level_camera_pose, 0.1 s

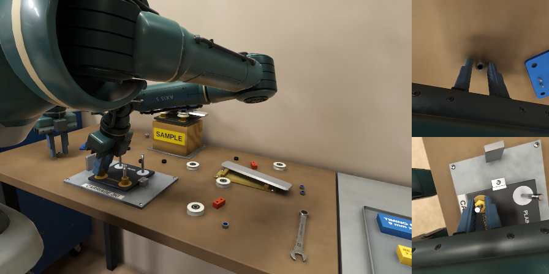R -260 321 644, -36 92 16, 41 1 91, 16. L -454 344 799, 0 100 0, 63 0 77, 27. Base. Camera 365, 2 32 95, 100 -6 0
R435580411464592516541501591016 L387586450500600500563500577027 B500500500

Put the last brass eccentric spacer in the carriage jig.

R435581411464592516542500591000 L387588450500600500563500577027
